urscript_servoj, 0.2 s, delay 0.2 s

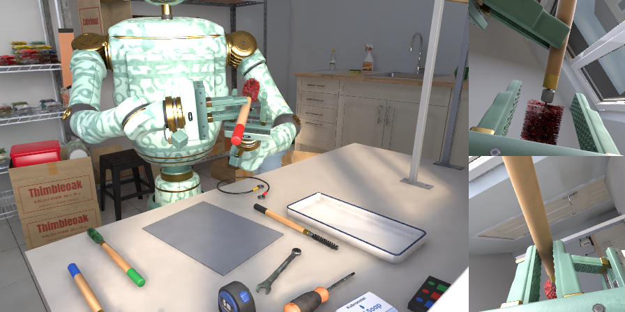R joints 63 5 -42 63 135 -60 44, 605 104 340, 9 99 6, -21 7 -98, 15. L joints 36 27 -52 93 39 71 -50, 550 136 350, 55 -12 82, 35 93 -10, 54. Torso joints 304. Base. Camera 1294 -78 462, -93 22 -31, 24 97 -2
servoj([1.1060, 0.0881, -0.7300, 1.0908, 2.3648, -1.0403, 0.7643]) # right
rq_move(221) # right
servoj([0.6363, 0.4636, -0.9081, 1.6315, 0.6881, 1.2473, -0.8753]) # left
rq_move(129) # left
set_torso([0.304])
set_base([0.000, 0.000, 0.0000])

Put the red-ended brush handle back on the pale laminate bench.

servoj([1.1058, 0.0865, -0.7298, 1.0886, 2.3647, -1.0402, 0.7626]) # right
rq_move(255) # right
servoj([0.4884, 0.0217, -0.7155, 1.7308, 0.9692, 1.4004, -1.1885]) # left
rq_move(150) # left
